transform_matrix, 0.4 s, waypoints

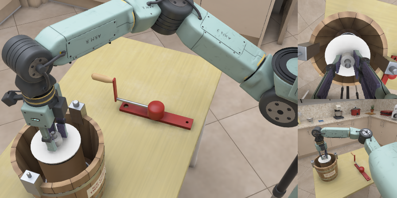R 653 379 234, 0 1 -100, 39 -92 -1, 30. Base. Camera 222 649 887, 35 -56 -75, -85 -53 0
matrix: 0.921 0.390 0.003 0.653 0.390 -0.921 0.013 0.379 0.007 -0.011 -1.000 0.234; gripper: 0.030
base: 0.000 0.000 0.000

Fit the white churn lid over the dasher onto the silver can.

matrix: 0.920 0.391 0.000 0.653 0.391 -0.920 0.003 0.379 0.001 -0.003 -1.000 0.221; gripper: 0.001
base: -0.001 0.000 0.000
